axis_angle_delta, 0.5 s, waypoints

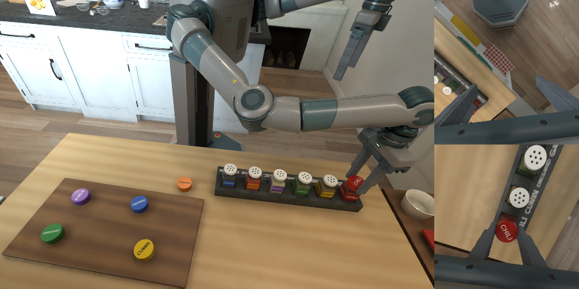R 776 -223 102, 0 0 -100, -73 69 0, 46. L 586 -16 318, 0 0 -100, 0 100 0, 128. Base. Camera 704 -799 593, -45 58 -68, 75 65 5

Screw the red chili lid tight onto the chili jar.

right position: 0.0 0.1 -0.1; rotation: 0.01 0.07 1.00 2.0; gripper: 5.7
left position: 0.0 0.0 0.0
base: 0.0 0.0 0.0
